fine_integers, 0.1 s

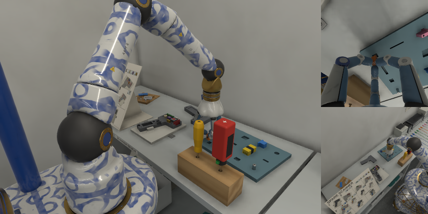R 518 30 848, 0 1 -100, 42 -91 -1, 10, tips 0 -14 134, 10 6 132, -12 8 134. Base. Camera -70 -424 1303, 57 71 -42, 77 -64 -5
51840,3024,84785,-30554,-6724,-56,1012,0,-1367,13373,1005,565,13245,-1178,754,13357,0,0,0

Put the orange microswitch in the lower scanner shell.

51338,6035,87562,-30640,-6324,-57,0,0,-904,13135,681,334,12993,-478,254,12857,2,0,1
